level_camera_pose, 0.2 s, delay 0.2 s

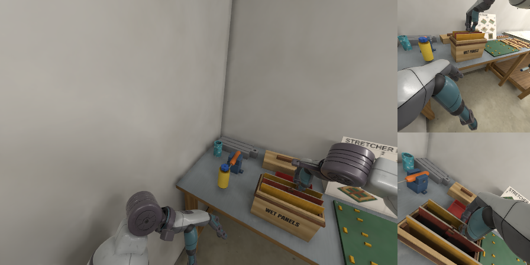R 395 472 384, -1 100 0, 45 0 89, 0, tips 24 50 151, 31 71 153, 6 69 150. L 31 547 202, 38 82 -42, -67 -7 -74, 119, tips 21 14 152, 30 -130 154, 6 -130 154. Base. Camera 645, 0 51 86, 100 0 0
R599618346499600500545500589000t500500500i500500500m500500500 L508637301538582458433493426119t500500500i500500500m500500500 B500500500

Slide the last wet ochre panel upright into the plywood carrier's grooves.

R599618346499600500545501589011t498494502i500502501m499507504 L508637301538582457433493426119
